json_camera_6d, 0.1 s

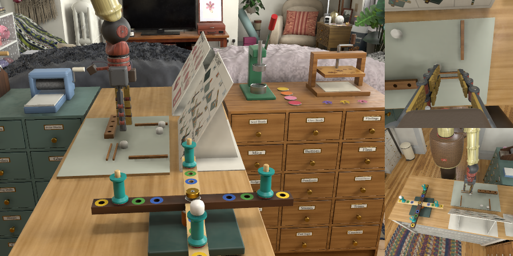R -211 -20 1317, 2 93 36, 5 36 -93, 42. Base. Camera 574, -1 -93 -37
{"arm": {"position": [-0.211, -0.020, 1.317], "rotation": [0.999, -0.036, 0.041, 0.051, 0.358, -0.932], "gripper": 0.042}, "base": [0.000, 0.000, 0.000]}

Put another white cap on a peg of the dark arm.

{"arm": {"position": [-0.224, -0.012, 1.357], "rotation": [0.998, -0.039, 0.044, 0.055, 0.367, -0.928], "gripper": 0.042}, "base": [0.000, 0.000, 0.000]}
